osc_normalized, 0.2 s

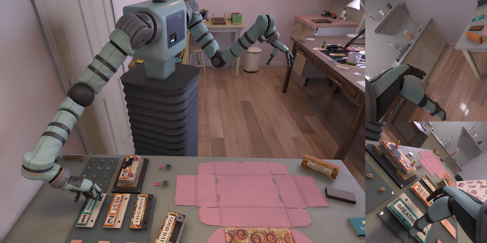R 37 -668 886, 1 0 -100, 92 39 1, 49, tips 12 -6 104, 12 75 101, 5 37 63. L 525 183 1116, 0 0 -100, -100 0 0, 81, tips 13 10 103, 18 -89 104, 3 -90 105. Base. Camera 527 -976 1519, -34 75 -57, 92 40 -3

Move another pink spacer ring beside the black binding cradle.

[0.059, 0.146, 0.121, 0.039, 0.034, 0.343, 0.36, 0.000, 0.021, -0.023, 0.008, -0.042, -0.024, 0.000, 0.000, 0.000, 0.000, 0.000, 0.000, 0.000, 0.000, 0.000, -1.00, 0.000, 0.000, 0.000, 0.000, 0.000, 0.000, 0.000, 0.000, 0.000, 0.000, 0.000, 0.000]
